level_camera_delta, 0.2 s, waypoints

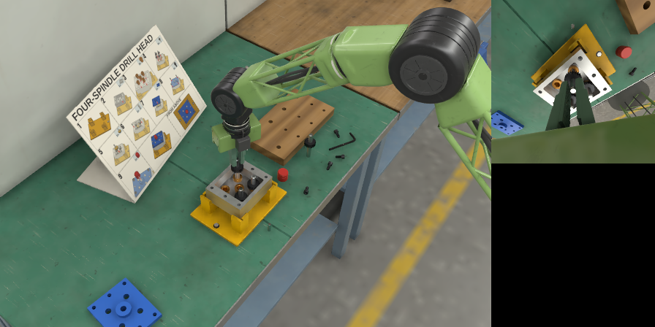R -20 1074 936, 0 100 0, 90 0 44, 11. Base. Camera 1202, 0 75 66, 100 0 0

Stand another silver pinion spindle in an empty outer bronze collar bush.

R500504500500500500489 B500500500
